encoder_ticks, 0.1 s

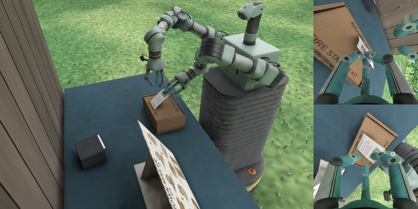R joints 124 5 -119 68 -79 100 20, 548 -20 224, 0 0 -100, -100 0 0, 29, tips 0 -22 147, 19 11 147, -20 12 147. L joints 121 -2 -121 129 -164 107 106, 494 -20 147, 86 0 -52, 52 0 86, 0, tips 0 8 146, 5 -3 146, -6 -3 146. Torso joints 257. Base. Camera 858 941 853, -24 -76 -61, -94 33 -3
3464,2107,692,2823,1144,3183,2279,29,0,-22,147,19,11,147,-20,12,147,3421,2023,677,3512,186,3261,3253,0,0,8,146,5,-3,146,-6,-3,146,257,0,0,2048

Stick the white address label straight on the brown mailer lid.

3426,2119,694,2875,1131,3116,2344,29,0,-22,147,20,11,147,-20,12,147,3422,1982,632,3523,178,3249,3325,1,0,-2,140,-10,5,135,9,5,136,257,0,0,2048
